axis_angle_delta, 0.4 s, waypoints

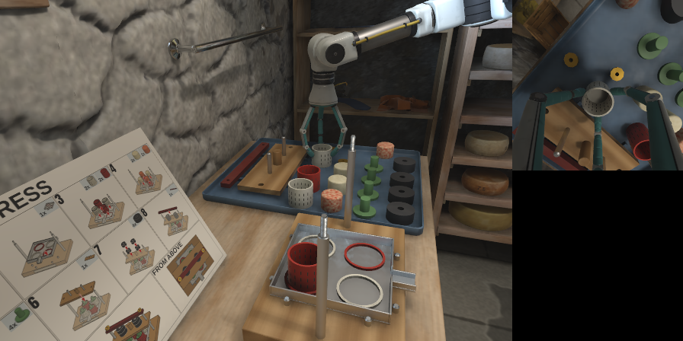R 565 -504 50, 0 0 -100, -23 97 0, 54, tips 0 -33 199, 30 17 199, -28 17 200. Base. Camera 432 450 453, 31 -85 -43, -95 -31 -6

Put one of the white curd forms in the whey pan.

position: 0.2 4.4 4.4; rotation: 0.00 0.02 1.00 2.1; gripper: 3.9; thumb: 0.0 1.3 -0.3; index: -1.8 -1.1 -0.5; middle: 1.8 -1.1 -0.6
base: 0.0 0.0 0.0
